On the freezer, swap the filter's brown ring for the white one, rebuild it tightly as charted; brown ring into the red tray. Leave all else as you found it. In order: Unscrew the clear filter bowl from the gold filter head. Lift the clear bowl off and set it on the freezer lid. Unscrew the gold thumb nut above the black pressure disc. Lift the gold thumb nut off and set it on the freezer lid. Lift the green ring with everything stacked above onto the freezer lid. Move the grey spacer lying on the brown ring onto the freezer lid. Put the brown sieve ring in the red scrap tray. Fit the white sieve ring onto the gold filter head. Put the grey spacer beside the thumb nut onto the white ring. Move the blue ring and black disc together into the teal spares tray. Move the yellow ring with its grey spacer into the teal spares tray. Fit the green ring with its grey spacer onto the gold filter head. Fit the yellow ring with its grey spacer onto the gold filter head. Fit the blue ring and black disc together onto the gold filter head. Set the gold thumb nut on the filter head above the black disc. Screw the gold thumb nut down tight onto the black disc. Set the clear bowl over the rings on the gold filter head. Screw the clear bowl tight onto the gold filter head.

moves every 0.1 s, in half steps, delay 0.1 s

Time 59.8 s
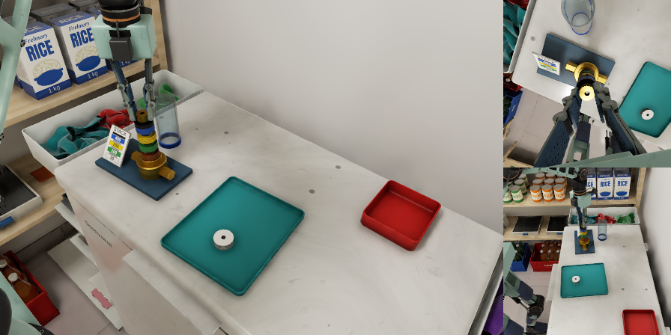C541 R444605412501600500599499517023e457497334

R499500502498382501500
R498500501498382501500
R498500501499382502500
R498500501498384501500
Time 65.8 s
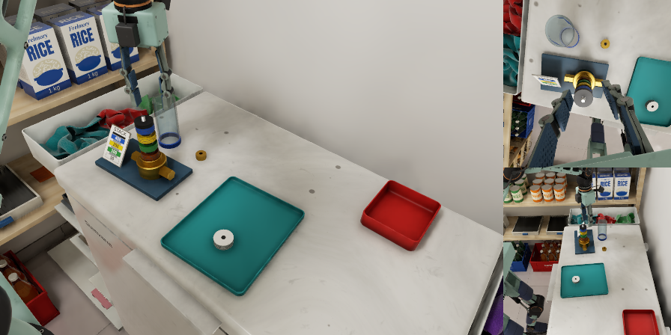C541 R447601416501600500598499482054e456497335

R496522493
R502512501
R502502501500500500500
hold
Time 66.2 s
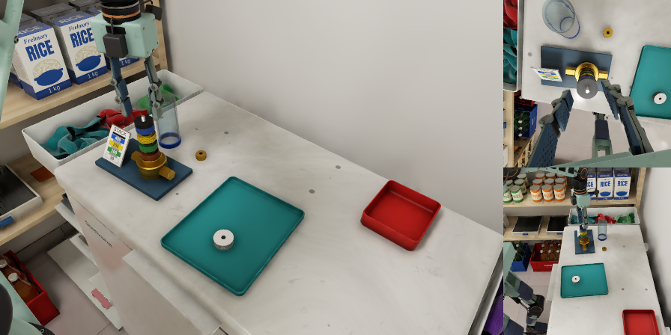C541 R444604413500600499598499480054e455496334

R500500500
R500506500
R498516499
R498532499
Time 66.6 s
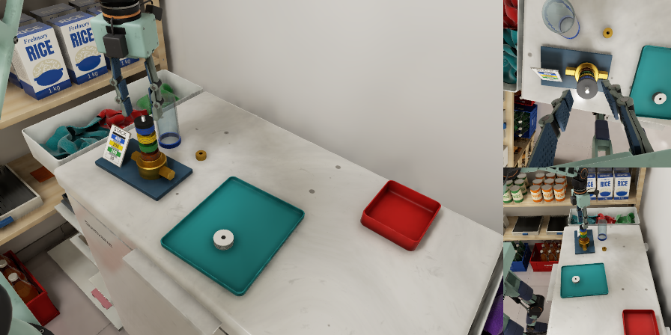C541 R444604412501600499598499480054e455496334

R500550500
R500564500500502500500
R500568500
R500556500
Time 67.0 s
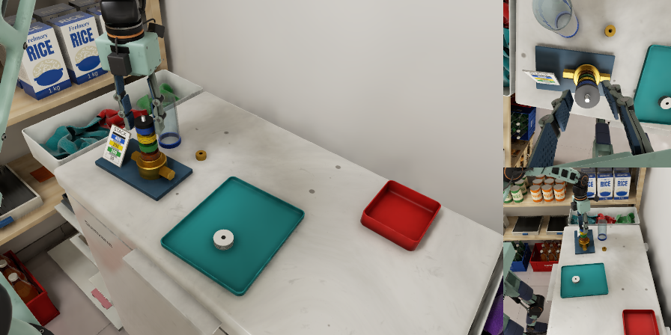C541 R444614412501600499598499479054e456499338

R500540500
R500522500
hold
hold
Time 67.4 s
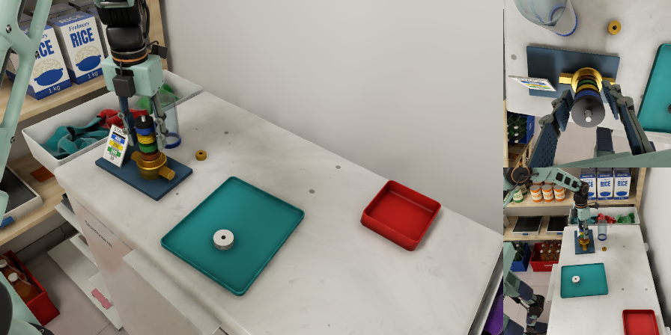C541 R444623412501600499598499479054e456503342

R500500500500500500472
hold
hold
hold
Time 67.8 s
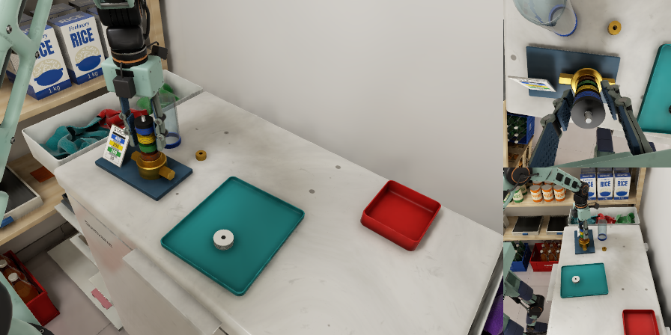C541 R444624412501600499598499479046e456503342

hold
hold
hold
hold
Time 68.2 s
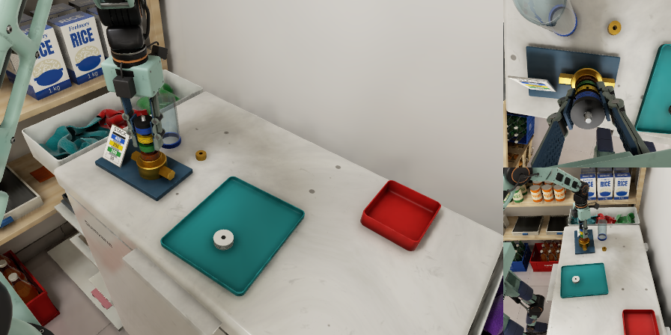C541 R444624412501600499598499479036e456503342

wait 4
R500486500
R500468500
R500442500
R500426500
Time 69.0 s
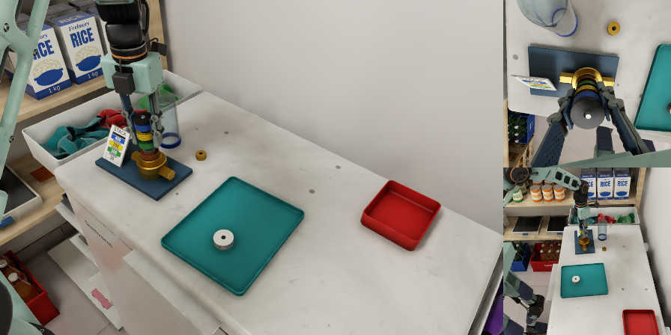C541 R444620412501600499598499479036e456501340

R500418500
R502422494
R508442465
R515472432
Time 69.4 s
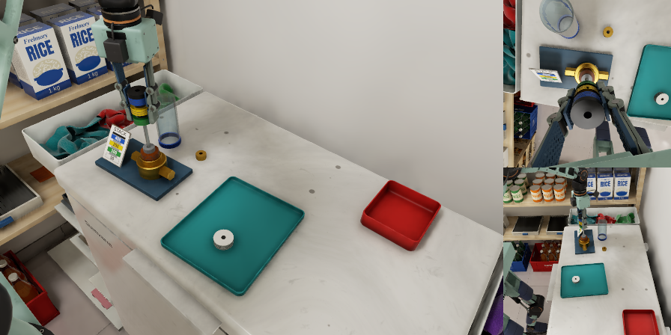C541 R444604412501600500598499479036e455495333

R520512414
R520546414
R519574426e512492480
R515586438e516504500
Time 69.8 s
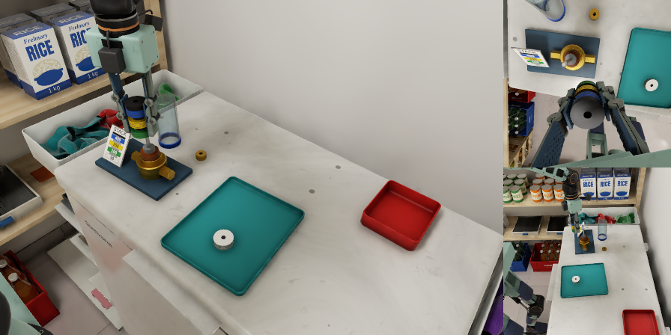C541 R448605396501600500598499479036e454488321

R511594453
R508600465
R506606477
R504598487
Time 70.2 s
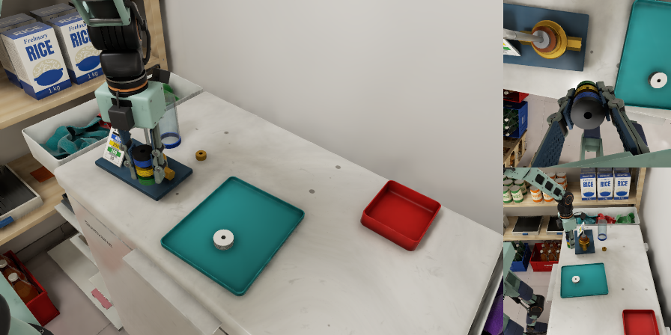C541 R451625384500600499598499479036e458491325

R502582492
R501560498
R500536500
R500520500
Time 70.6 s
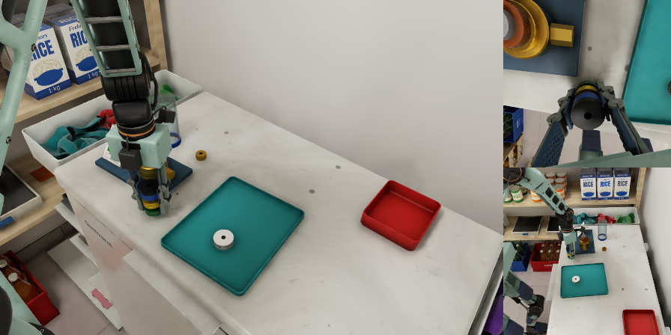C541 R451643382500600499598499479036e459499336

R498510499
hold
R500506500500498500500
hold
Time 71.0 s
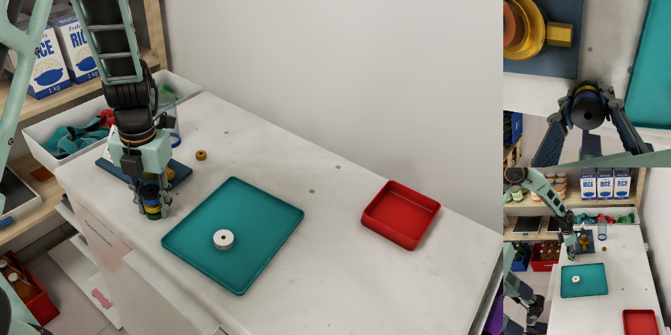C541 R451645382501600499598499479036e459500338

hold
R500500500
hold
hold
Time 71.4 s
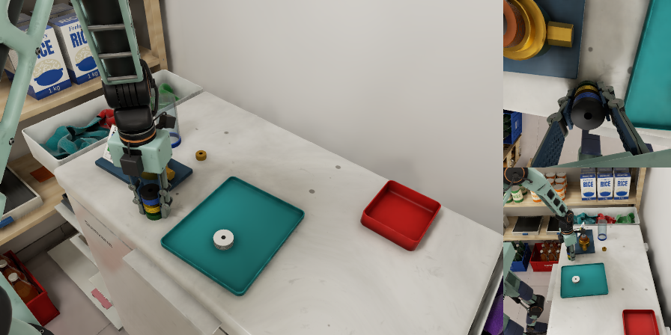C541 R451645383501600499598499480036e459500338

hold
R500500500500500500515
hold
hold
hold
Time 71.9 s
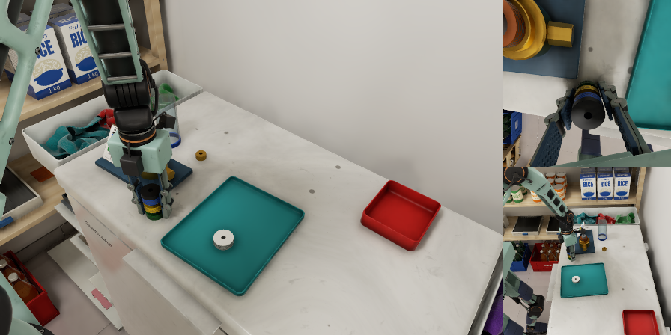C541 R451645383501600499598499480047e459500338

hold
R500494500
R500486500
R501464498
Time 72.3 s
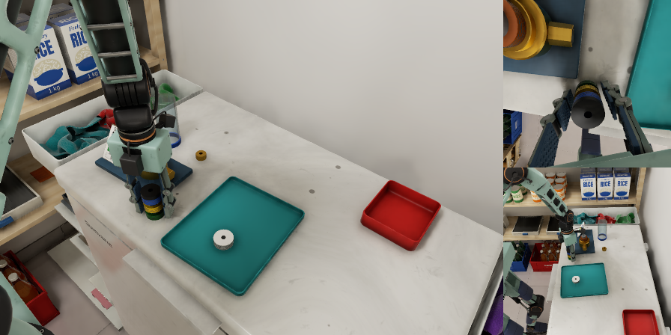C541 R451645383501600499598499480051e459500337

R499444498
R500430500
R499426502500500500489
R490424522
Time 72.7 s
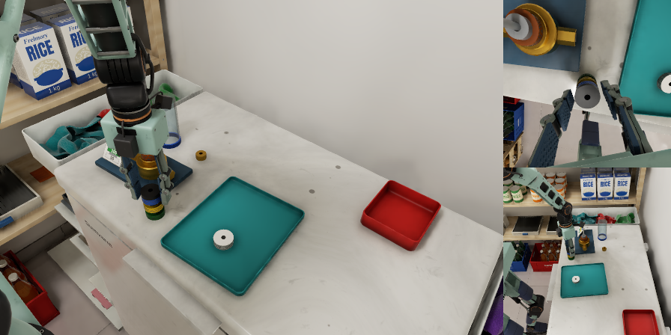C541 R451632382501600500598499480051e458494330

R475426545
R466438569
R467454586
R479472598
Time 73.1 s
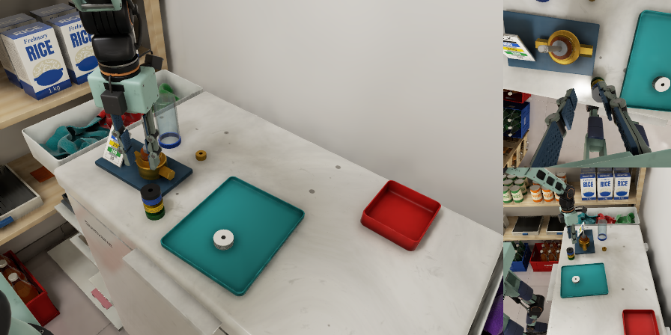C541 R446617394501600500598499480040e456490326

R491492599
R497522576
R501552542
R502556515
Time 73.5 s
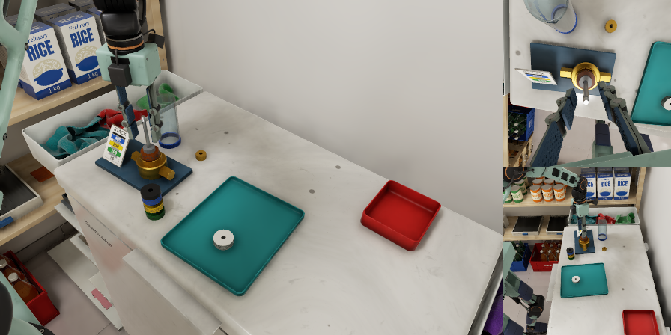C541 R444618411501600498598499480040e456499338

R501544504
R500524500
hold
hold
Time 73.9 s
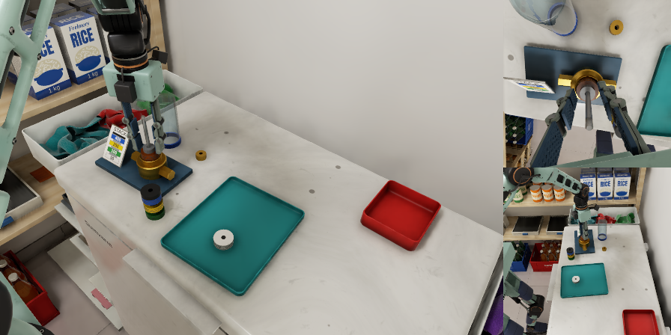C541 R444626412501600499598499480040e456504343

R500500500500500500473
hold
hold
hold
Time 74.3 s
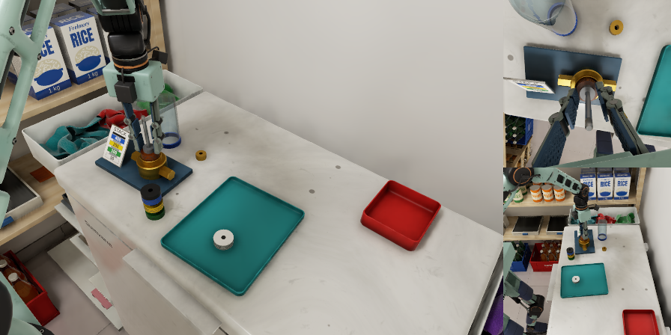C541 R444626412501600499598499480027e456504343

hold
hold
hold
hold
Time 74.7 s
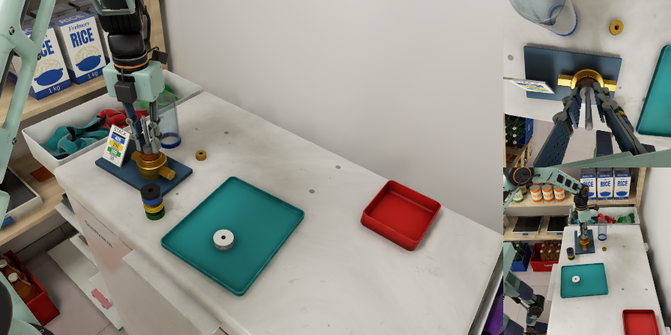C541 R444626412501600499598499480023e456504343

R500490500
R500476500
R501458498
R501444498
R500434500
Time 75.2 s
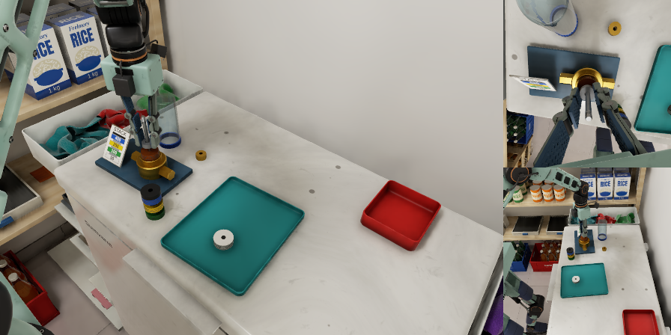C541 R444621412501600499598499480023e456502341

R500432500
R500432500
R504434499
R528442504
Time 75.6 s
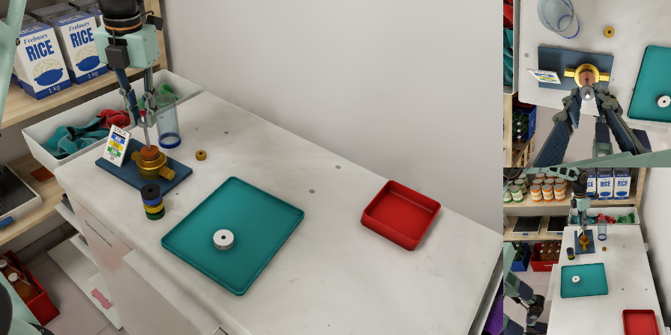C541 R444607412501600500598499480023e455497335

R557456510e526498489
R581490514
R591526515
R589554517
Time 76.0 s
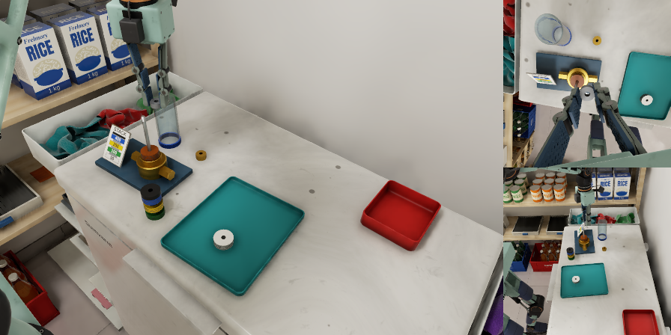C541 R455598414501600499598499480023e459496332

R581566516
R573576512
R566582510
R554590509
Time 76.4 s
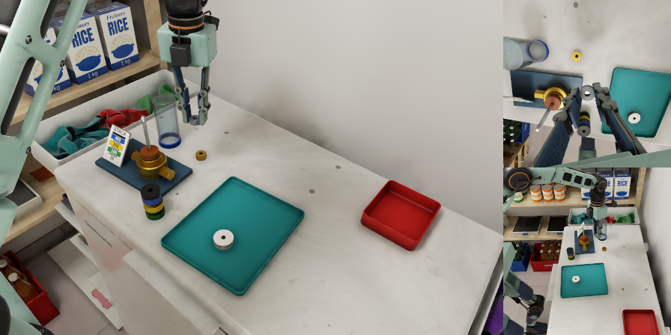C541 R473612417500600499598499480023e467504338

R545594509
R531596507
R522596504
R512578503
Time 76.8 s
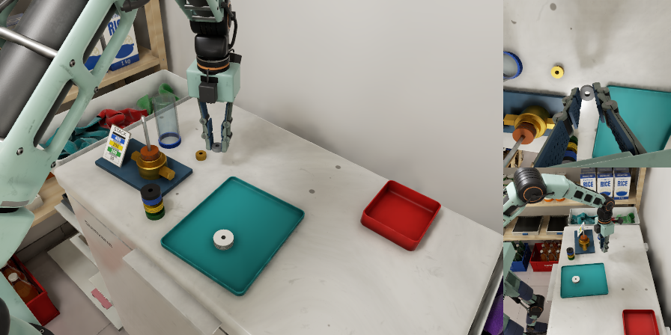C541 R482632419500600499598499480023e474515345

R504556501
R500532500
R498520499
R498510499
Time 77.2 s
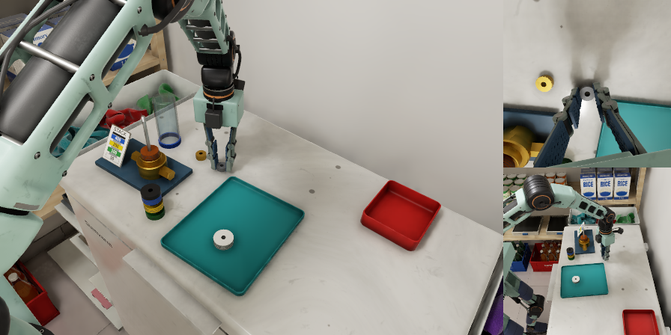C541 R484645419501600499598499480023e475522349

hold
hold
R500500500500502500514
hold
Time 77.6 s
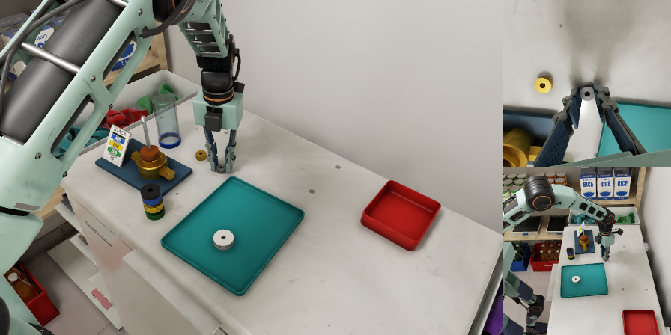C541 R484646419501600499598499480023e475522350

R500500500
hold
R500494500
R500484500
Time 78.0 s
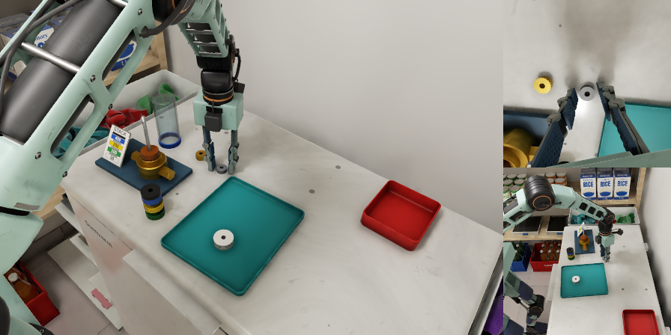C541 R484646419501600499598499479037e475522350

R492460500500500500517
R480432497
R468408495
R459402491
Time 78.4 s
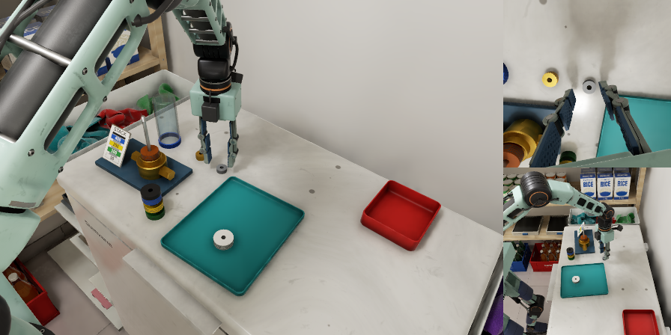C541 R482638419501600500598499479051e474517347

R451400490e475446464
R444402491
R443404490
R437410489
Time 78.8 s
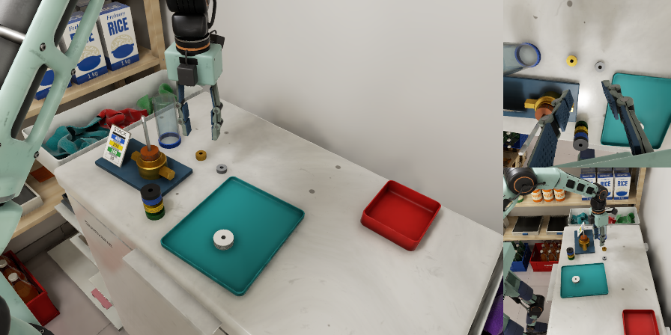C541 R472616417501600500598499479054e467505339

R429418486
R419428486
R418468487
R427530488
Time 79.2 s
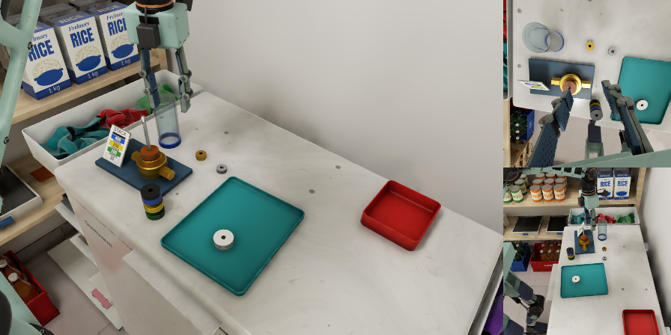C541 R457598414501600500598499479054e459496332

R448580494
R470602496
R488602499
R496594499
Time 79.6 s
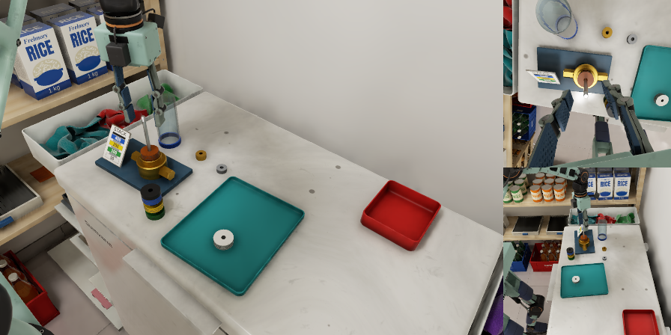C541 R445611412501600499598498479054e455498336

R500574500
R502552501
R500530500
R500516500
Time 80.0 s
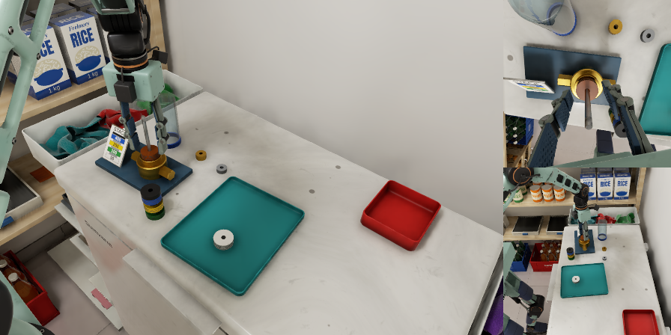C541 R444627412501600499598499479054e456504343

R500508500
hold
hold
R500500500500500500472
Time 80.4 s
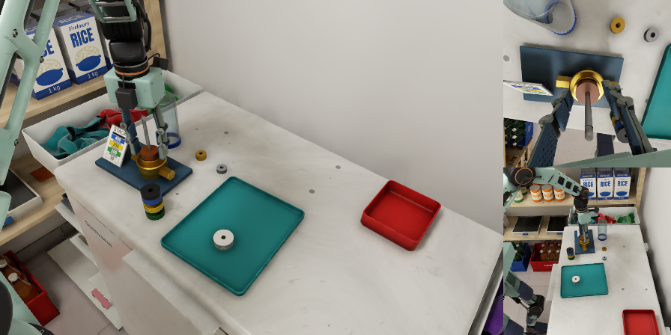C541 R444630412501600499598499479054e456505344

hold
hold
hold
hold
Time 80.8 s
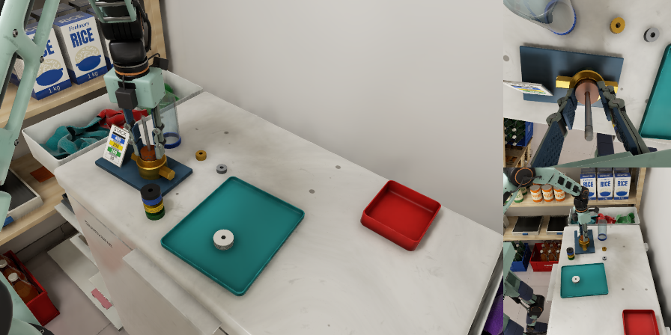C541 R444630412501600499598499479037e456505344

hold
hold
hold
R500486500
R500470500
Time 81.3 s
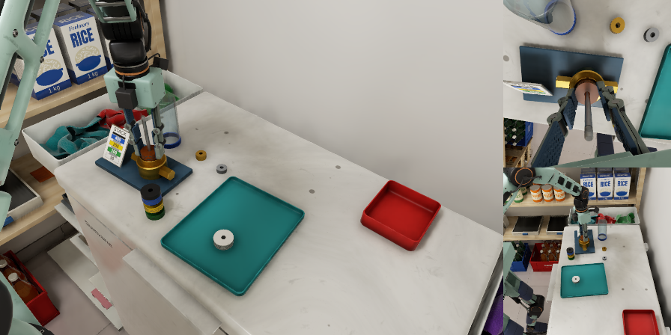C541 R444630412501600499598499479036e456505344

R500446500
R500424500
R500416500
R500416500
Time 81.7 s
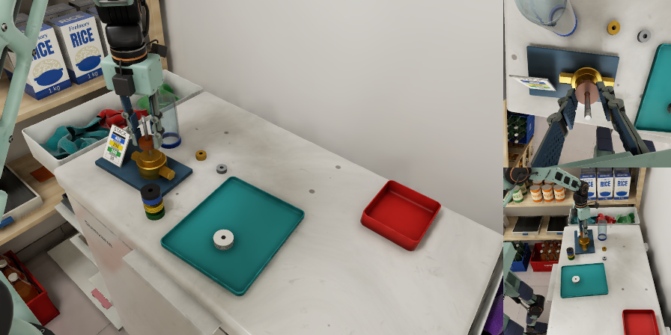C541 R444620412501600499598499479036e455501340

R500416500e504476472
R505416497e504476470
R527422491500504500500
R559430483500508500500
